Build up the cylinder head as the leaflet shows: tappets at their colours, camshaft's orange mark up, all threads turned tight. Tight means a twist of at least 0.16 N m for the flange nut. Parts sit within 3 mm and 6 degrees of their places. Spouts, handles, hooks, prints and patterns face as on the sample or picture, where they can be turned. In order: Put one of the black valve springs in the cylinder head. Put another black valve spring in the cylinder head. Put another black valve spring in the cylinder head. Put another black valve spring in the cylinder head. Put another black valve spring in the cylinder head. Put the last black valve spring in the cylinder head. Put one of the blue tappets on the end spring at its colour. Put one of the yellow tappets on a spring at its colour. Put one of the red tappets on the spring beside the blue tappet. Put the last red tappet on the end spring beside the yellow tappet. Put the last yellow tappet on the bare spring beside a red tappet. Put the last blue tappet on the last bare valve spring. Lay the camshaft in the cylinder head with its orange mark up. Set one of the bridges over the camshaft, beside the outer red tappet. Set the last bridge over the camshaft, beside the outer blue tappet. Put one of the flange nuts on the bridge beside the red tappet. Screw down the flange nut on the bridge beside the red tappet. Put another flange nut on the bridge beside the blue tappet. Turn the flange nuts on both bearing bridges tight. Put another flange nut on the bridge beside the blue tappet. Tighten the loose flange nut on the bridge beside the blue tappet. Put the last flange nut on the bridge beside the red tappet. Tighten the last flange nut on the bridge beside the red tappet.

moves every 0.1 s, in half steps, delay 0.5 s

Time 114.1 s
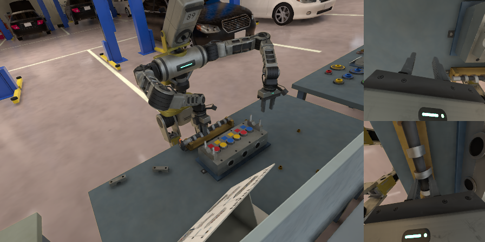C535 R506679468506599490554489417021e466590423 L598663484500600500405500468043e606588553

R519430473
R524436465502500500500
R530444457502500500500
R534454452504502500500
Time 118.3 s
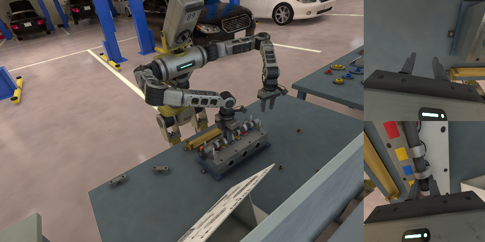C535 R532663430501600500554500416021e463587422 L598663484500600500405500468043e606588553

R500490500
hold
hold
hold
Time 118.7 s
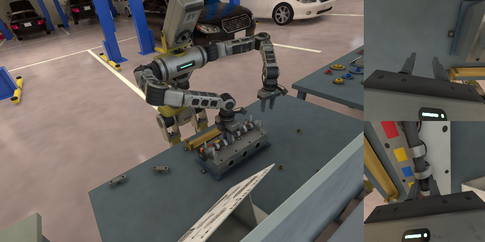C535 R532664430501600500554499416021e463586422 L598663484500600500405500468043e606588553

R500490502
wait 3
R500498502500500500510
R500498502500500500508
hold
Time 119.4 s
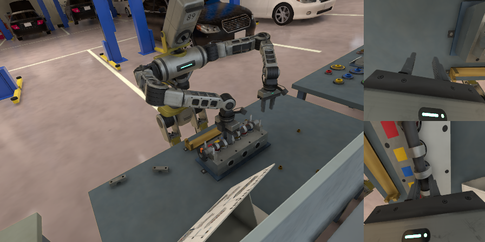C535 R532664430500600500554500416021e463586422 L598663484500600500405500468043e606588553

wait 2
R498500500
R498500500
R498492500
R498476500
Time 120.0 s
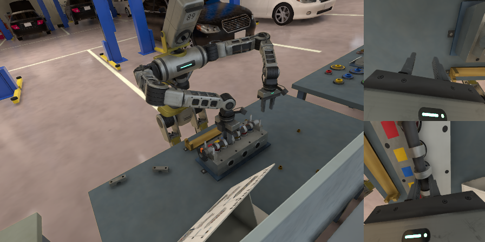C535 R532664430500600500554500416024e463586422 L598663484500600500405500468043e606588553

R496452500
R490434498500498500540
R470442495500492500540
R448462492500484500540
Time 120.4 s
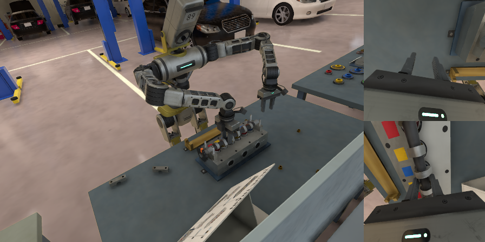C535 R532663430501600500554500416029e463586422 L597663484500600500405500468043e606588553

R421482488500478500532
R405492487500472500500
R395496487500470502500
R393496485500470502500e394498501
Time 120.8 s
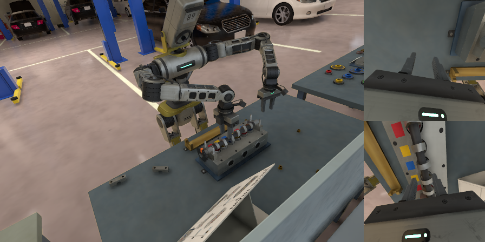C535 R529651430501600500556499417068e458580422 L598663484500600500405500468043e606588553

R393496485500470502500e390500509
R395494485500470500500e393502519
R393496485500470502500
R393496485500468502500
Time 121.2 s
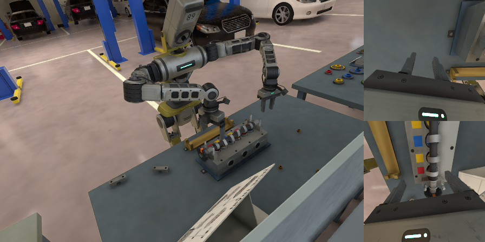C535 R509649427501600499571499430100e438578419 L597663484500600500405500468043e606588553

R395496485500468502500
R395498485500470502500
R395504485500470500500
R399516487500472500500
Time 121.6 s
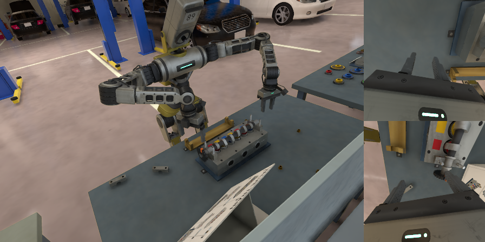C535 R486648423501600499585499448100e414579423 L597663484500600500405500468043e606588553

R415540488500476502500
R435562491500480502500
R460578494500488502500
R478586497500494502500
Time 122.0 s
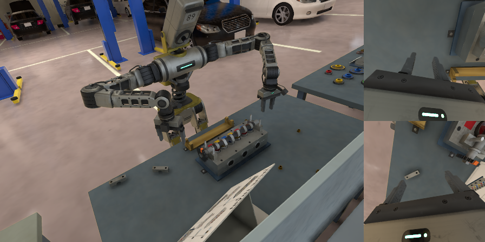C535 R460648419502600499596498472100e391586434 L597663484500600500405500468043e606588553

R492586498
R498580498
R500558500
R502536500
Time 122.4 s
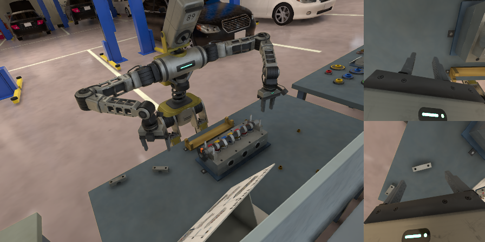C535 R448660418501600500599499484100e381593443 L597663484500600500405500468043e606588553

R502516500
hold
hold
hold
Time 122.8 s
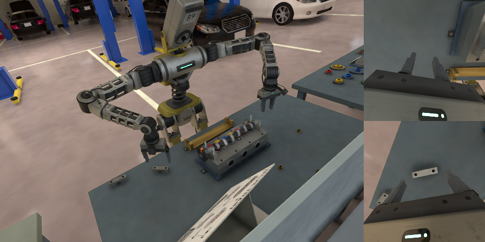C535 R447677417500600500599500485100e384595440 L597663484500600500405500468043e606588553

hold
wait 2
R500500498
R500502498
hold
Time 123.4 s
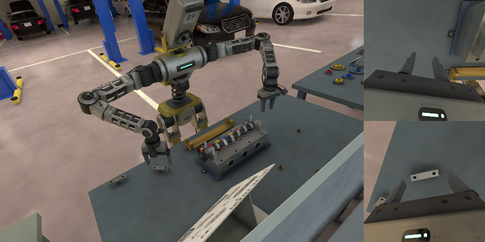C535 R447679417500600500599500485100e385595440 L597663484500600500405500468043e606588553

hold
R500502500
R500510500
R500522498
R498530498
R498534500
R500532500
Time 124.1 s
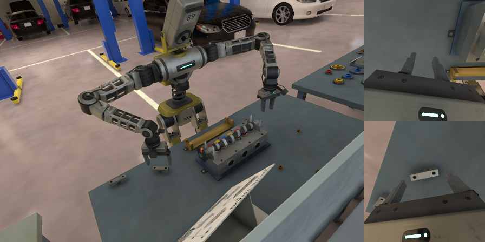C535 R447679417500600500599500485100e385595440 L597663484500600500405500468043e606588553

R500526500
R500514500
hold
R500500500
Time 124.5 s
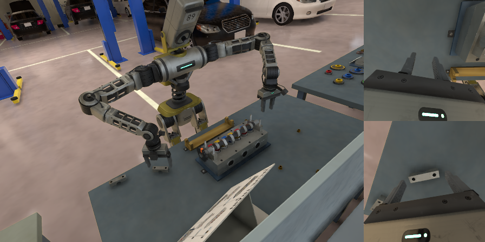C535 R447684417500600500599500485100e387596438 L597663484500600500405500468043e606588553

R500500500500500500460
R500500500502500500460
R500500500500500500460
R500500500500500500490
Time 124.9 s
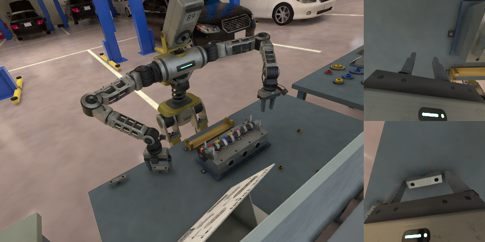C535 R447689417500600500599500485100e388597437 L597663484500600500405500468043e606588553

R500500500500500500490
R500500500500500500490
hold
hold
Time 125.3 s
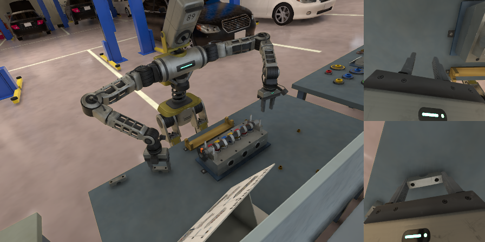C535 R447689417500600500599500485081e388597437 L597663484500600500405500468043e606588553

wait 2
R500488500
R502472500
R504448500
R508426500500502500500
R518410499500508500500
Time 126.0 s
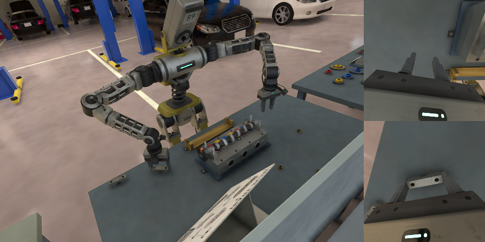C535 R447689417500600500599500485081e388597436 L597663484500600500405500468043e606588553

R530408499500512500500
R548414498500518500500
R564424499502524500500
R578438498502530500500e562466451
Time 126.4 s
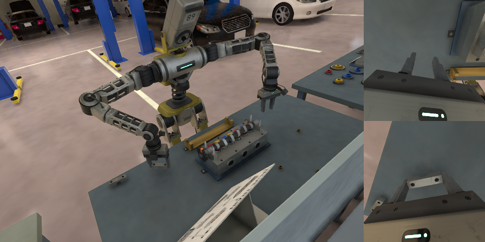C535 R448675417500600500599500483081e385595439 L597663484500600500405500468043e606588553

R586452496500534500500e572464449
R590460496500536500500
R590462498500536500500
R592462498500536500500
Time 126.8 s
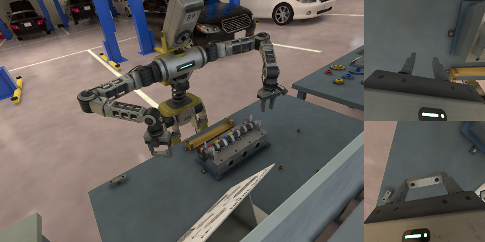C535 R458659417500600500596500471081e389591436 L597663484500600500405500468043e606588553

R592462498500536498500
R590462496500534498500
R588462496500534500500
R580468498500532500500
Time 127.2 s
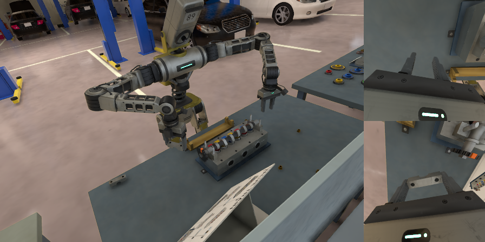C535 R477649416500600500585500447081e406584425 L597663484500600500405500468043e606588553

R568480499498526500500
R550506498498518498500
R534532498500514498500e534508496
R516538499e518510497
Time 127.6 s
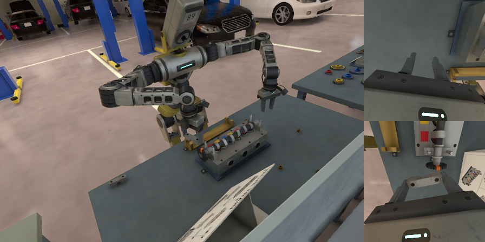C535 R497641416500600501568501426081e425580420 L597663484500600500405500468043e606588553

R506530500500502500500e508510498
R500516500e502504500
hold
hold
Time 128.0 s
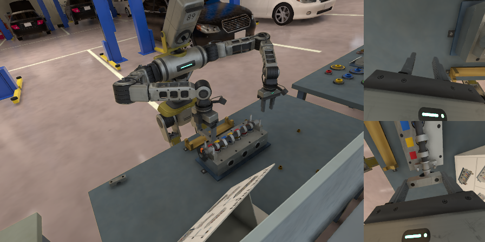C535 R508642416500600500555500417081e437579419 L597663484500600500405500468043e606588553

hold
hold
R500506500
R500514498
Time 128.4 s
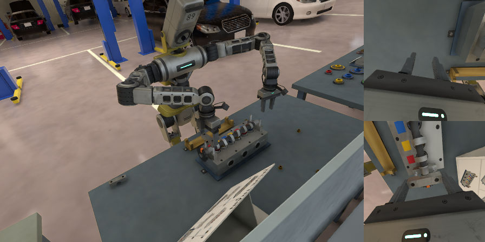C535 R509646416500600500554500416081e438580419 L597663484500600500405500468043e606588553

R502522498
R502528498
R500530500
R500530500
R500530500
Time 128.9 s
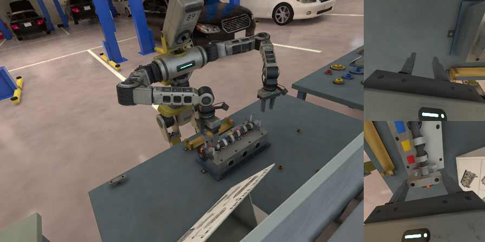C535 R509647415500600500554500416081e438581419 L597663484500600500405500468043e606588553

R500528500
R500524500
R500518500
R500508500
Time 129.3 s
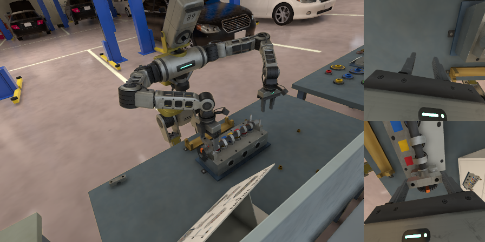C535 R509654415500600500554500416081e439584418 L597663484500600500405500468043e606588553

hold
hold
R500500500500500500510
R500500500500500500508
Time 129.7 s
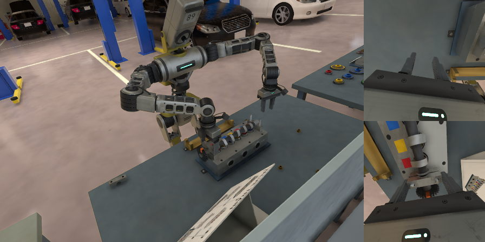C535 R509659415500600500554500416081e439586418 L597663484500600500405500468043e606588553

hold
hold
R500494502
R500482502
R498460500500502500500
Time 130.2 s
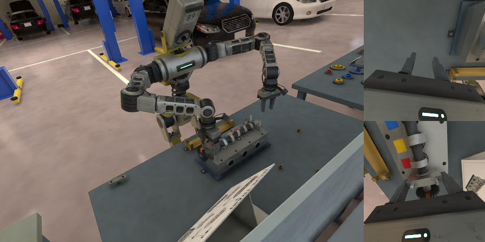C535 R509659415500600500554500416091e439587418 L597663484500600500405500468043e606588553

R494436498
R484430499500508500511
R468440498500514498500
R450468498502520498500
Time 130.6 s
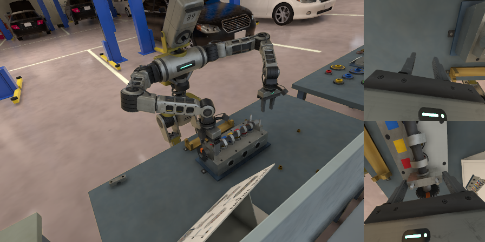C535 R509658415500600500554500416089e439586418 L597663484500600500405500468043e606588553

R434498497502528496500
R424520496502534496500e415506514
R418526494502536496500
R418528494502536496500
